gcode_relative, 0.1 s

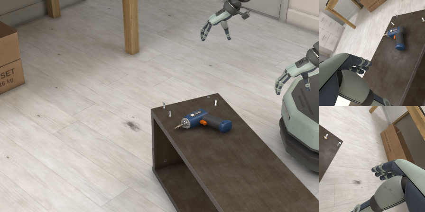R 561 -12 536, 0 0 -100, 100 0 0, 81, tips 13 -10 103, 18 89 104, 3 90 105, -11 90 102. L 355 384 550, 0 0 -100, -100 0 0, 81, tips 13 10 103, 18 -89 104, 3 -89 105, -11 -90 102. Camera 784 1824 1456, 0 -83 -56, -100 1 -1

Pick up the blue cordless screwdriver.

T1 G91 G1 X-0.5 Y-0.3 Z0.3
T2 G91 G1 X0.4 Y-0.4 Z0.1
